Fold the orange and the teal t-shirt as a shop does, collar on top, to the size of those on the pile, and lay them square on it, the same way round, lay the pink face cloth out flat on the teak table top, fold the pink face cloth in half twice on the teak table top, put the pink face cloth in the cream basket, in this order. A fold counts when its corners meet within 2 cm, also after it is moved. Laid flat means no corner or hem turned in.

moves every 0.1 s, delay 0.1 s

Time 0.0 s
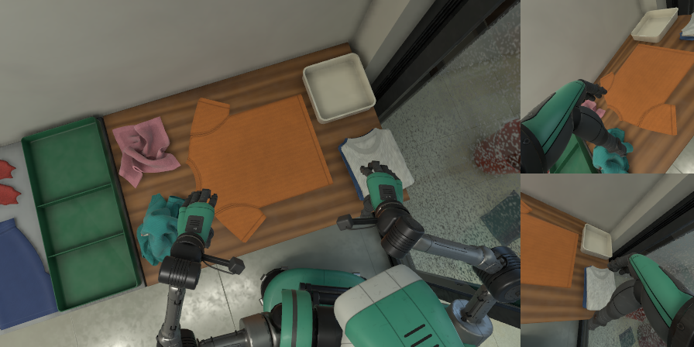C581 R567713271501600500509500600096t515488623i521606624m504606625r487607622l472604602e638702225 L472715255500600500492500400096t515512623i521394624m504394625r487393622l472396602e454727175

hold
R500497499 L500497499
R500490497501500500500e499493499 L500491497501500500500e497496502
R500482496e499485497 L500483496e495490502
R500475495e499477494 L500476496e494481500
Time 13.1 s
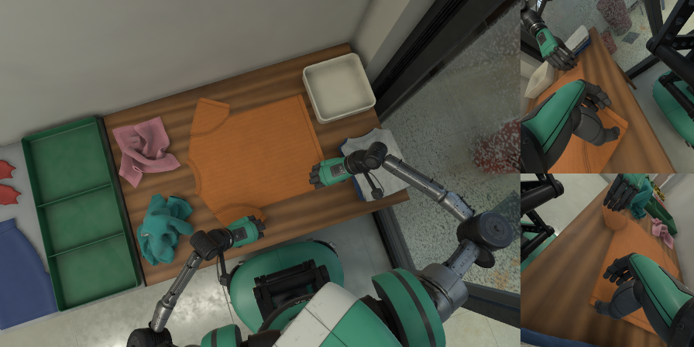C581 R556780288500600500404500474044t515517624i521576625m504577625r488577622l473579609e644725247 L493779245500600500406500466044t515483624i521424625m504424625r488423622l473421609e428755172

hold
R500501500 L500500500
R499504500 L499503501
R498507500 L499506501
R498509500 L499510501
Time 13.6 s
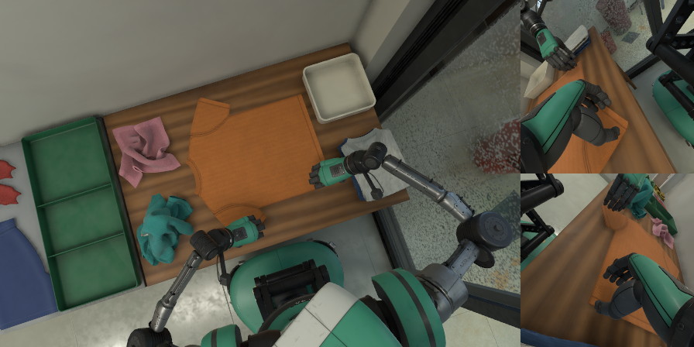C581 R556781288500600500403500474044t515517624i521576625m504577625r488577622l473579609e644725247 L493780246500600500406500466044t515483624i521424625m504424625r488423622l473421609e428755172

R497511500 L499511501
R497512500 L499512501
R497511500 L499511502
R497510500 L500510502
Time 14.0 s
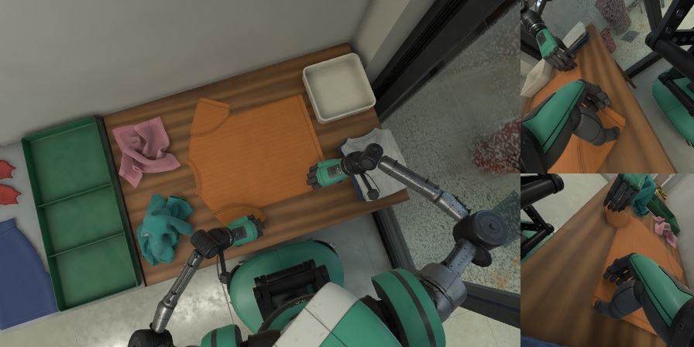C581 R555785289500600500404500474044t515517624i521576625m504577625r488577622l473579609e643727247 L492785246500600500406500466044t515483624i521424625m504424625r488423622l473421609e428756171

R498507500 L500507501
R499504500 L500504500
Ri500501500
Rt499502500m500501501
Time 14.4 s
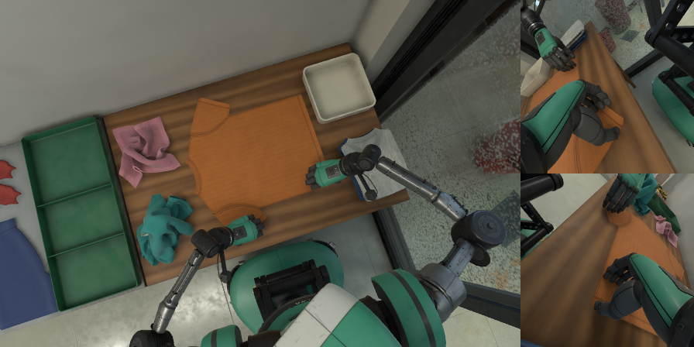C581 R554786289500600500403500474045t515516624i521575625m504576624r488577622l473579609e642728248 L492787246500600500406500466044t515483624i521424625m504424625r488423622l473421609e429756170

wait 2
Ri500502501m500501502 L499500501
Rm500502502 L498501502
R500503500t499503500 L498502503
Rt500502500i500502500 L498502503
R501503500
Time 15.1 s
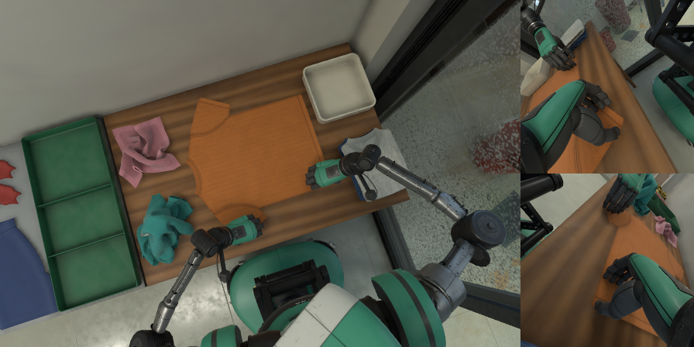C581 R554786289500600500404500474043t515517624i521576626m504575625r488577622l473579609e642728248 L492787247500600500406500466044t515483624i521424625m504424625r488423622l473421609e429756170

Rm500503501 L499502501
L499502501500500500500
Rm500503501
Rm500504501 Lt499500500
R500503500t500504500i500496500m500497501r500496500l500496500 Lt499496500i500504500m500503501r500504500l500504500
Rt500505500i500494500m500495500r500495500l500495500 Lt499495500i500505500m500504501r500505500l500505500
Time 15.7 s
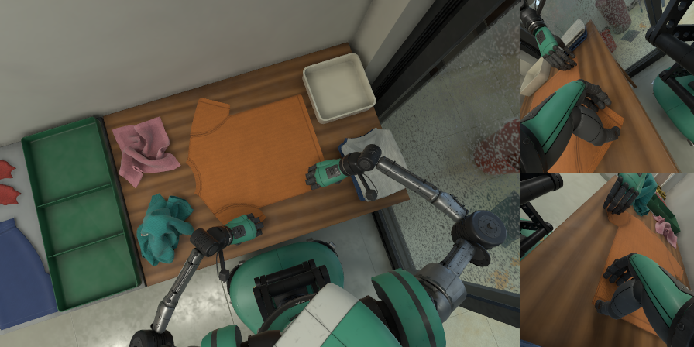C581 R554786289500600500403500474043t515518624i521577626m504576625r488577622l473579609e642728248 L491788247500600500406500466043t515483624i521424625m504424625r488423622l473421609e429756170

Rr500495500l500495500 Lt500495500i500505500m500504500r500505500l500505500
Rt500505500i500494500m500495500r500495500l500495500 Lt500495500i500505500m500505500r500505500l500505500
Ri500494500m500495500r500495500l500495500 Lt500496500i500505500m500505500r500505500l500505500
Rt500505500i500494500m500495500r500495500l500495500 Lt500496500i500505500r500505500l500505500
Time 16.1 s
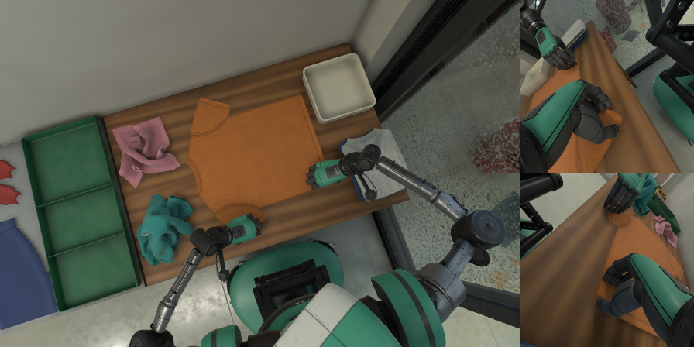C581 R554786289500600500404500474032t514523625i521570626m504570625r488570622l472572609e642728248 L491788247500600500406500466032t515477625i521431625m504429625r488430622l472428609e429756170

Rt501505500i500493500m500495500r500495500l500495500 Lt500495500i500505500m500504500r500505500l500505500
Rt501505500i500493500m500495500r500495500l500495500 Lt500495500i500505500m500504500r500505500l500505500
Rt501506500i500493500m500495500r500495500l500495500 Lt500495500i500505500m500504500r500505500l500505500
R501503500t500506499i500493499m500495500r500495500l500495500 Lt500495500i500505500m500504501r500505500l500505500
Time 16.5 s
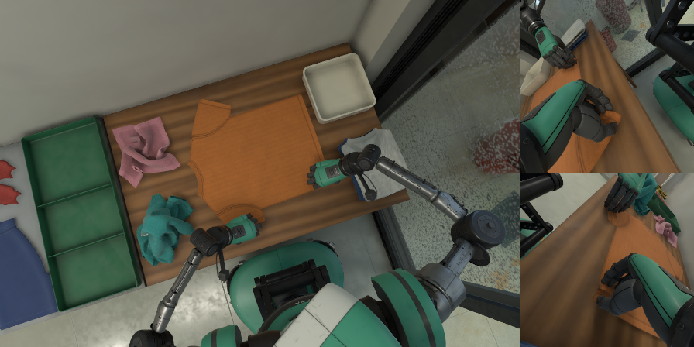C581 R554786289500600500404500474022t515527625i521563626m504564625r488563622l472565609e642728248 L491788247500600500406500466022t515473625i521437625m504434625r488436622l472435609e429756170

Rt500506499i500492499m500495500r500495500l500495500 Lt500495500i500505500m500504501r500505500l500505500
Rt500506500i500493500m500495500r500495500l500495500 Lt501494500i500505500m500504500r500505500l500505500
Ri500494500m500495500r500495500l500495500 Lt500494500i500506500m500505500r500505500l500505500
Rt500504500i500493499m500495500r500494500l500495500 Lt500494500i500506500m500505500r500506500l500505500
